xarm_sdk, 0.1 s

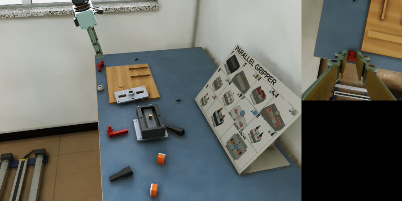R 614 765 79, 20 -1 -98, 5 -100 2, 24. Camera 628 -513 710, 16 78 -60, 98 -20 1
arm.set_servo_cartesian([614.0, 765.4, 78.9, 179.0, -11.6, 3.3])
arm.set_gripper_position(115)

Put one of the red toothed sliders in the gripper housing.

arm.set_servo_cartesian([615.8, 765.5, 74.2, 180.3, -11.9, 3.5])
